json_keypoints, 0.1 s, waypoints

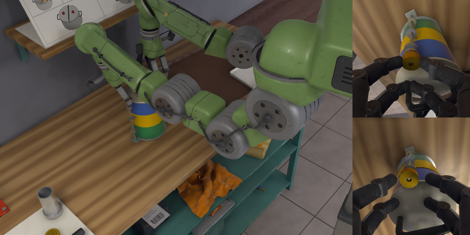R 620 -59 193, 2 7 -100, -95 31 0, 35, tips 19 -25 146, 18 26 147, -18 25 146, -18 -25 147. L 615 54 195, -16 -30 -94, 87 -49 1, 17, tips 18 16 146, 18 -17 145, -18 -5 145, -18 4 145. Base. Camera -103 784 997, 45 -59 -67, -83 -56 -6
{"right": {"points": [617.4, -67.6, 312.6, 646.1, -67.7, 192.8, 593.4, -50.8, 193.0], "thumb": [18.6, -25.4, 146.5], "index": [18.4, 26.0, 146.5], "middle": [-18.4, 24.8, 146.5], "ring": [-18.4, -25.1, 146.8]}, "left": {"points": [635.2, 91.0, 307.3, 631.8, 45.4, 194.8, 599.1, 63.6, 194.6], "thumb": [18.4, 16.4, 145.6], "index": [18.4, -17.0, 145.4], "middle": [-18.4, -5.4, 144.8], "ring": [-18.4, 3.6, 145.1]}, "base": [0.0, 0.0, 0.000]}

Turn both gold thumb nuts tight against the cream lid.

{"right": {"points": [616.4, -67.2, 309.4, 644.6, -64.0, 189.6, 591.0, -53.6, 189.7], "thumb": [18.6, -25.2, 146.4], "index": [18.4, 25.4, 146.4], "middle": [-18.4, 24.9, 146.5], "ring": [-18.4, -24.5, 146.7]}, "left": {"points": [635.7, 91.5, 308.0, 625.9, 49.0, 195.6, 605.3, 60.5, 195.5], "thumb": [18.9, -13.7, 128.6], "index": [20.4, 27.0, 115.3], "middle": [-18.4, 35.1, 112.5], "ring": [-18.4, -36.8, 111.7]}}
